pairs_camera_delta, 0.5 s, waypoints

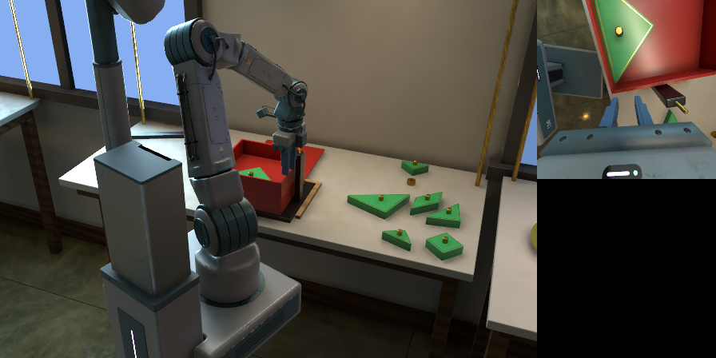R 55 -31 1607, 0 87 50, 47 -44 77, 28. Base. Camera 939, 0 -87 -50

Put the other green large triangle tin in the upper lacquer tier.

position x=+196 y=+14 z=+37 rotation rx=-0.2 ry=+10.5 rz=+5.9 | base forward=+0 left=+0 turn_left=+0.0
